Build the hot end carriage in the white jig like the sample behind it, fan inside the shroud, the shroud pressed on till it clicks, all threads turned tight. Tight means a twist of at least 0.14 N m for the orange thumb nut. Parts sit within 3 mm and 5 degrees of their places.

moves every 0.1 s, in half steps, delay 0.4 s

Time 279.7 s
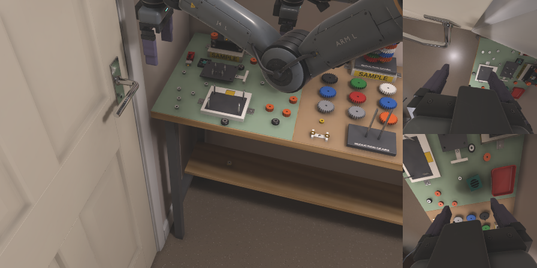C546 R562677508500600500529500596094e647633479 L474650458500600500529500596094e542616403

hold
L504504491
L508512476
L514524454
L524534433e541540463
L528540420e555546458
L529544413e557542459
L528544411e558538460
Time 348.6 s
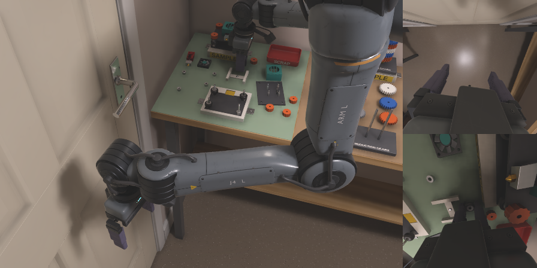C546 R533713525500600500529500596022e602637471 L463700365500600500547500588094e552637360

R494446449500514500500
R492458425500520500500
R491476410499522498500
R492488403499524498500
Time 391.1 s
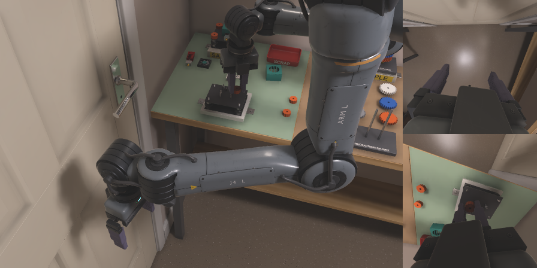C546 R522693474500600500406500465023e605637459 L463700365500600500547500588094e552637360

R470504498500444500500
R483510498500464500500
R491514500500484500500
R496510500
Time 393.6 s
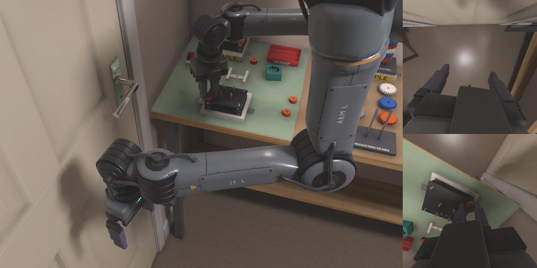C546 R505700474500600500401500484023e592637470 L463700365500600500547500588094e552637360

R499502498498618501500
R499502498500618500500
R500502500500618500500
R500502500500618500500
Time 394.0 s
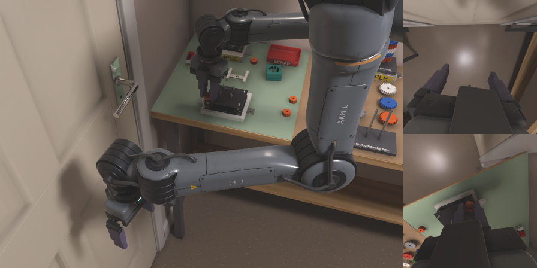C546 R505700474500600500426500567023e595637469 L463700365500600500547500588094e552637360

R500502500500618500500
R499502498500618500500
R499502498500620500500
R500502500500620500500
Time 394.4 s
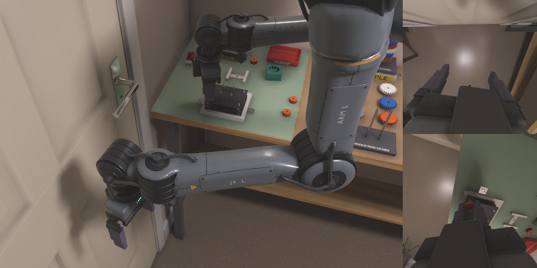C546 R505700473500600500495500600023e595637468 L463700365500600500547500588094e552637360

R500502500500618500500
R500502500500618500500
R499502498500618500500e467494481
R499502498500618500500
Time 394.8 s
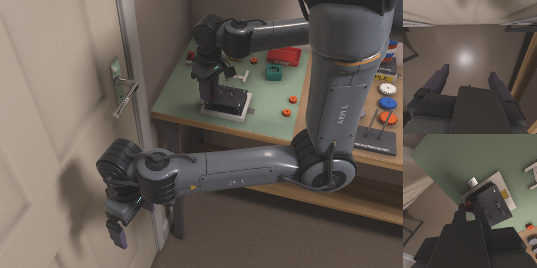C546 R505700473500600500582500557023e592637467 L463700365500600500547500588094e552637360

R499502498500618500500e472494476
R499502498500618500500e486496487
R501502497500618500500e495498491
R501502497500618500500e499500494
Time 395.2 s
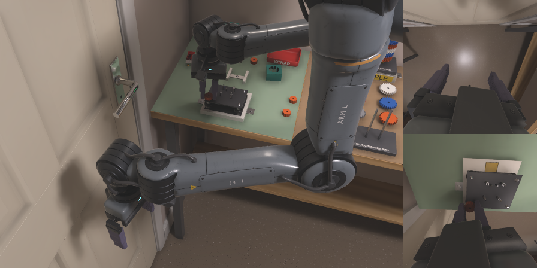C546 R505700474500600500596500472023e586636464 L463700365500600500547500588094e552637360

R502502499500618500500e502502499
R500502500500614500500e499500498
R500502500500598500500e499500498
R500502500500574500500
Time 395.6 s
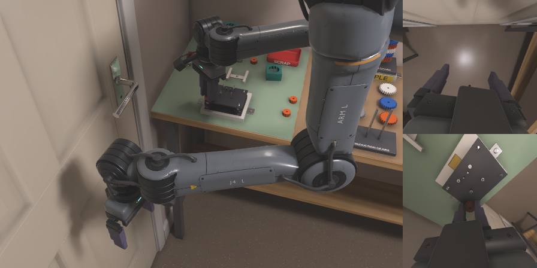C546 R505700473500600500538500407023e584635462 L463700365500600500547500588094e552637360

R502502499500542500500
hold
hold
R500502500500500500510
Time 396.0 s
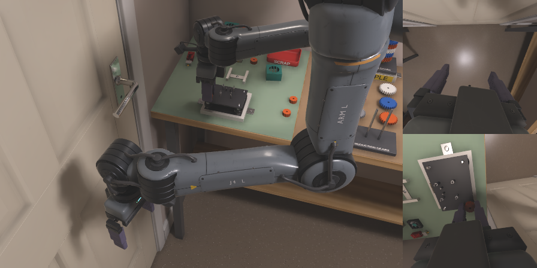C546 R505700473500600500461500408023e583635462 L463700365500600500547500588094e552637360

R500502500500500500508
hold
hold
R499500498500498500500
hold
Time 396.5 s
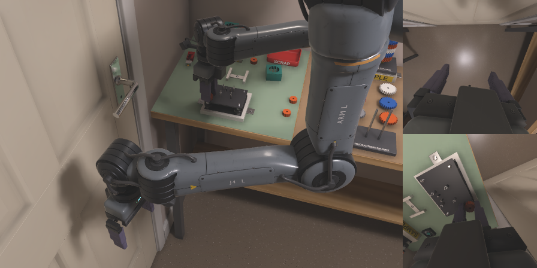C546 R505700473500600500449500414023e582635461 L463700365500600500547500588094e552637360

R500500500500494500500
R501500502500470500500
R500500500500440500500e524506519
R500500500500412500500
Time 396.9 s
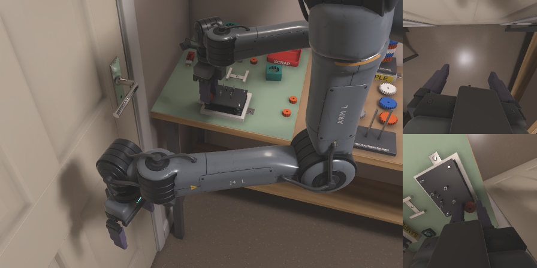C546 R505701473500600500450500414031e582635461 L463700365500600500547500588094e552637360

R503502501500392500500
R500500500500384500500
R500500500498384501500
R500500500498384501500
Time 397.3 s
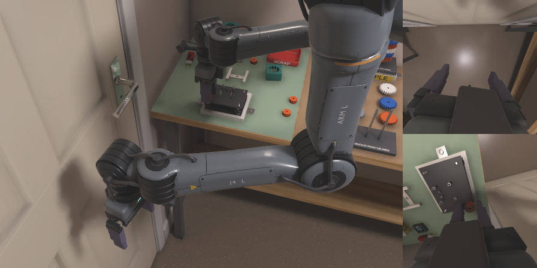C546 R505701473500600500480500402031e586636464 L463700365500600500547500588094e552637360

R500500500500384500500
R500500500500384500500
R500500500498384501500
R499500498498384501500
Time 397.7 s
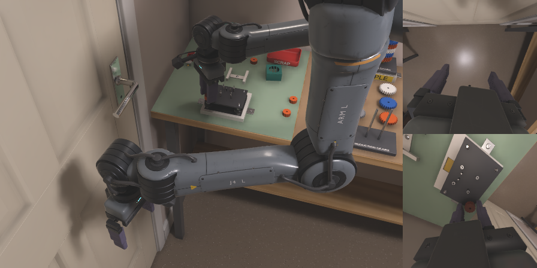C546 R505701473500600500563500422031e592637467 L463700365500600500547500588094e552637360

R500500500500384500500
R500500500500384500500
R500500500500384500500
R500500500500382500500
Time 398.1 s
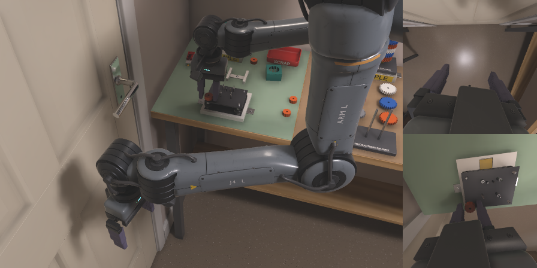C546 R505701473500600500600500500031e595637468 L463700365500600500547500588094e552637360

R500500500500384500500
R500500500499384498500
R498500501499384498500
R498500501500384500500
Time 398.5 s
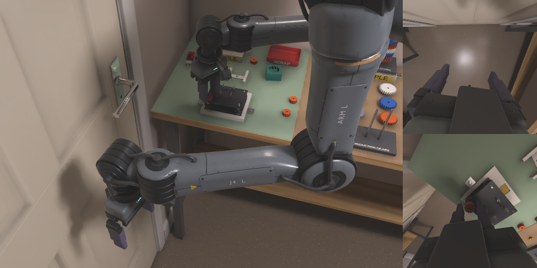C546 R505701473500600500571500571031e595637469 L463700365500600500547500588094e552637360

R502500499500384500500e477498512
R502500499500382500500
R497500499499382498500
R499500498499384498500
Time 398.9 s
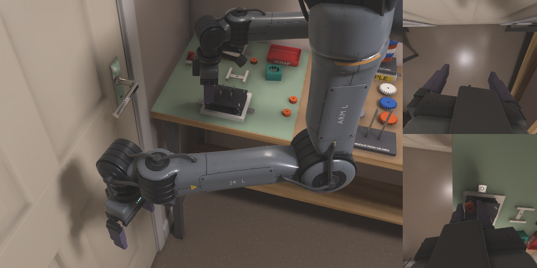C546 R505701474500600500478500598031e592637471 L463700365500600500547500588094e552637360

R500498500499384498500
R501500502500384500500e485494515
R500500500498384501500e499498503
R502502499499384498500e501500497
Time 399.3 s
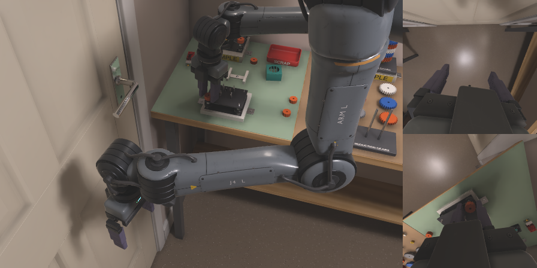C546 R505701473500600500410500543031e586636474 L463700365500600500547500588094e552637360

R499500498500386500500e497500499
R500500500500402500500e500500500
R501500502500426500488e502500499
R500500500500458500500
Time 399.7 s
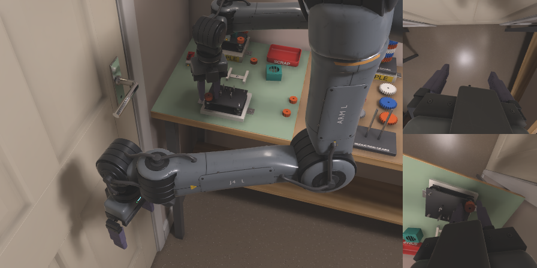C546 R505701473500600500410500457031e584635476 L463700365500600500547500588094e552637360

hold
hold
hold
hold
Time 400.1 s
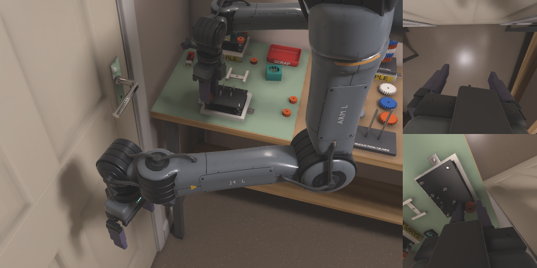C546 R505701473500600500455500411031e584635476 L463700365500600500547500588094e552637360

R500500500500500500494
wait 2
R500500500500530500500
R500500500500564500500
R500500500500590500500
R500500500500608500500
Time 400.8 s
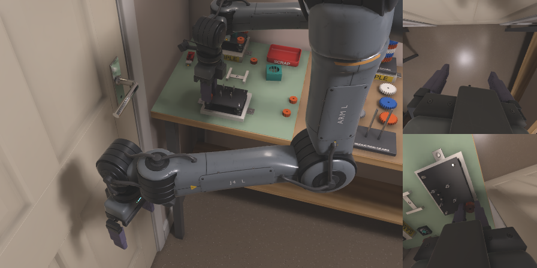C546 R505701473500600500457500410024e584635476 L463700365500600500547500588094e552637360

R500500500500614500500
R500500500500616500500
R500500500500616500500
R500500500500616500500
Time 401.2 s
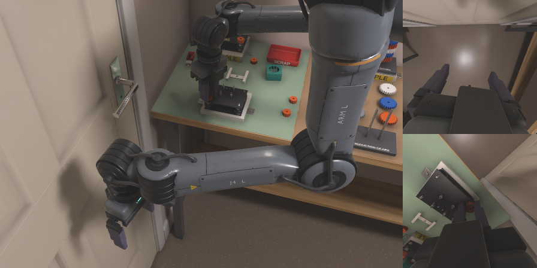C546 R505701473500600500411500454024e588636472 L463700365500600500547500588094e552637360

R500500500500618500500
R500500500500618500500
R500500500500616500500
R500500500500616500500
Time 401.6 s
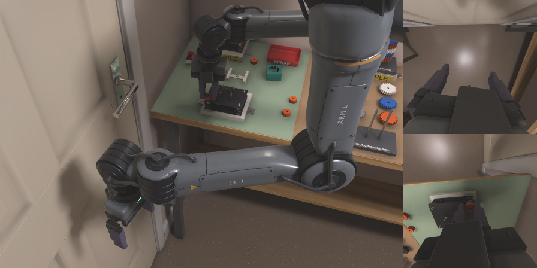C546 R505701473500600500408500540024e593637470 L463700365500600500547500588094e552637360

R500500500500616500500
R502500499500616500500
R502500499500616500500
R499500498500618500500
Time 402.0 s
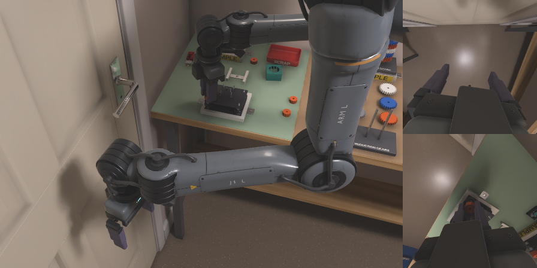C546 R505701474500600500474500597024e595637469 L463700365500600500547500588094e552637360

R500500500500616500500
R500500500500616500500
R500500500500618500500
R500500500500618500500
